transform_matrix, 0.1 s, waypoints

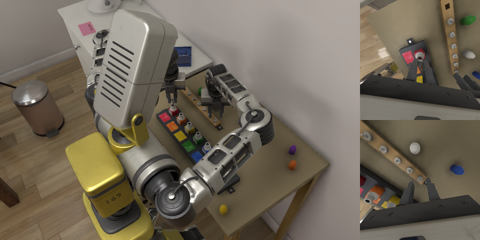R 422 93 58, 0 0 -100, 81 -59 0, 31. L 309 225 104, 0 0 -100, 82 -57 0, 13. Base. Camera -85 -517 962, 32 56 -76, 83 -55 -6
right matrix: 0.590 0.807 0.002 0.422 0.807 -0.590 0.001 0.093 0.002 0.001 -1.000 0.058; gripper: 0.031
left matrix: 0.569 0.822 0.002 0.309 0.822 -0.569 -0.001 0.225 0.000 0.002 -1.000 0.104; gripper: 0.013
base: 0.000 0.000 0.000

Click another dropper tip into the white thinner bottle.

right matrix: 0.591 0.807 0.002 0.422 0.807 -0.591 0.001 0.093 0.002 0.001 -1.000 0.058
left matrix: 0.578 0.816 0.001 0.309 0.816 -0.578 -0.005 0.226 -0.003 0.003 -1.000 0.104; gripper: 0.000
base: 0.000 0.000 -0.001
